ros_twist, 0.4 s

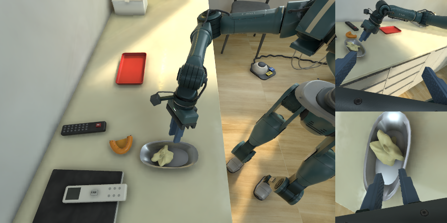R 526 -312 950, 40 14 -90, -27 -92 -27, 26. L 337 65 1149, 10 -96 -25, -100 -10 0, 110. Camera 701 -121 1478, -35 -44 -83, -76 65 -3

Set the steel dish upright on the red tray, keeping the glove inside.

right_twist: {linear: {x: -0.059, y: -0.010, z: -0.019}, angular: {x: 0.41, y: 0.09, z: -0.82}}
right_gripper: {position: 0.026}
left_twist: {linear: {x: 0.000, y: 0.000, z: 0.000}, angular: {x: 0.00, y: 0.00, z: 0.00}}
left_gripper: {position: 0.110}
